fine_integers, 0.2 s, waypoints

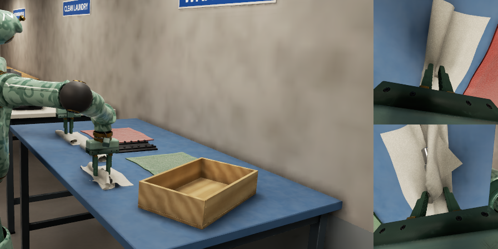R 428 -291 18, -1 0 -100, -100 0 1, 37. L 484 304 38, 1 0 -100, 100 -1 1, 14. Base. Camera -99 -1630 496, 54 82 -20, 84 -54 6
42817,-29058,1826,22192,-22147,-56,3749,48416,30370,3794,22219,22090,24,1378,0,0,0

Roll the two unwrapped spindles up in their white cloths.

42502,-29038,1777,22197,-22140,-39,3749,48430,30374,3724,22213,22081,36,1373,3,2,0
